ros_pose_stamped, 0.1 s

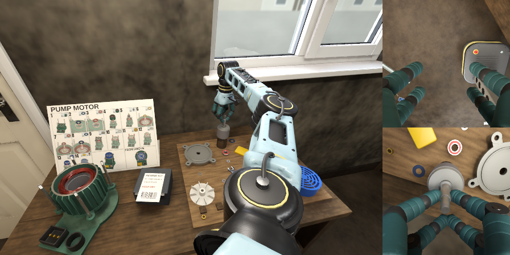R 286 -741 168, 0 1 -100, 50 86 1, 8, tips 19 -13 130, 19 11 130, -19 6 130, -19 -3 130. L 304 396 242, 0 0 -100, 0 -100 0, 56, tips 19 36 131, 19 -36 131, -19 -37 131, -19 36 131. Base. Head -62 34. Camera 95 -83 577, 39 -72 -57, -88 -47 0
right_pose: {position: {x: 0.2855, y: -0.7412, z: 0.1677}, orientation: {x: -0.261, y: -0.965, z: -0.003, w: 0.001}}
right_gripper: {position: 0.0078}
right_thumb: {thumb_x: 0.0191, thumb_y: -0.0127, thumb_z: 0.1297}
right_index: {index_x: 0.0186, index_y: 0.0113, index_z: 0.1301}
right_middle: {middle_x: -0.0186, middle_y: 0.0063, middle_z: 0.1303}
right_ring: {ring_x: -0.0186, ring_y: -0.0034, ring_z: 0.1303}
left_pose: {position: {x: 0.3040, y: 0.3965, z: 0.2424}, orientation: {x: -1.000, y: -0.001, z: -0.001, w: 0.000}}
left_gripper: {position: 0.0563}
left_thumb: {thumb_x: 0.0188, thumb_y: 0.0360, thumb_z: 0.1310}
left_index: {index_x: 0.0186, index_y: -0.0364, index_z: 0.1309}
left_middle: {middle_x: -0.0186, middle_y: -0.0365, middle_z: 0.1309}
left_ring: {ring_x: -0.0186, ring_y: 0.0363, ring_z: 0.1310}
base: {forward: 0.0000, left: 0.0000, turn_left: 0.000}
head: {pan: -1.076, tilt: 0.602}

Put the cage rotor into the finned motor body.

right_pose: {position: {x: 0.2868, y: -0.7344, z: 0.2006}, orientation: {x: -0.261, y: -0.965, z: -0.003, w: 0.002}}
right_gripper: {position: 0.0000}
right_thumb: {thumb_x: 0.0181, thumb_y: 0.0133, thumb_z: 0.1137}
right_index: {index_x: 0.0186, index_y: -0.0277, index_z: 0.1001}
right_middle: {middle_x: -0.0186, middle_y: -0.0317, middle_z: 0.0973}
right_ring: {ring_x: -0.0186, ring_y: 0.0347, ring_z: 0.0963}
left_pose: {position: {x: 0.3032, y: 0.3984, z: 0.2418}, orientation: {x: -1.000, y: -0.001, z: -0.001, w: -0.001}}
left_gripper: {position: 0.0562}
left_thumb: {thumb_x: 0.0188, thumb_y: 0.0362, thumb_z: 0.1310}
left_index: {index_x: 0.0186, index_y: -0.0366, index_z: 0.1309}
left_middle: {middle_x: -0.0186, middle_y: -0.0367, middle_z: 0.1309}
left_ring: {ring_x: -0.0186, ring_y: 0.0361, ring_z: 0.1310}
base: {forward: 0.0000, left: -0.0001, turn_left: 0.000}
